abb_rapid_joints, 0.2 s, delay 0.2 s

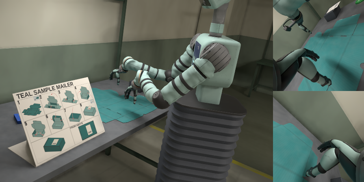R joints 23 23 -2 86 15 -89 74, 541 -397 902, 9 -12 -99, 74 -65 14, 69, tips 13 -2 105, 18 80 105, 3 80 105. L joints 40 2 -57 83 42 -76 42, 392 -144 877, 0 1 -100, -64 77 0, 70, tips 13 2 105, 18 -80 105, 3 -80 105. Torso joints 346. Base. Camera 296 1341 1441, 4 -95 -32, -99 -9 14
T_ROB_R: MoveAbsJ [22.5,22.5,-2.0,86.1,15.5,-89.5,74.1], vmax, fine, tool0;
T_ROB_R: g_MoveTo 69.4;
T_ROB_R: Set_thumb [12.7,-1.7,104.5];
T_ROB_R: Set_index [17.7,80.3,105.1];
T_ROB_R: Set_middle [3.5,80.2,105.2];
T_ROB_L: MoveAbsJ [40.4,1.8,-57.1,83.1,41.5,-75.6,42.4], vmax, fine, tool0;
T_ROB_L: g_MoveTo 69.7;
T_ROB_L: Set_thumb [12.7,1.9,104.6];
T_ROB_L: Set_index [17.7,-80.4,105.1];
T_ROB_L: Set_middle [3.5,-80.5,105.2];
Set_torso [345.8];
Set_base [0.0,0.0,0.0];

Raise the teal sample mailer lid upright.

T_ROB_R: MoveAbsJ [29.5,24.6,-2.2,66.0,5.6,-78.1,82.2], vmax, fine, tool0;
T_ROB_R: g_MoveTo 69.6;
T_ROB_R: Set_thumb [12.8,-2.1,104.4];
T_ROB_R: Set_index [17.7,80.4,105.1];
T_ROB_R: Set_middle [3.5,80.4,105.2];
T_ROB_L: MoveAbsJ [56.5,-6.4,-65.6,58.0,55.2,-54.9,24.3], vmax, fine, tool0;
T_ROB_L: g_MoveTo 69.9;
T_ROB_L: Set_thumb [12.9,2.4,104.4];
T_ROB_L: Set_middle [3.5,-80.3,105.2];
Set_torso [346.9];
Set_base [0.1,-0.1,0.0];
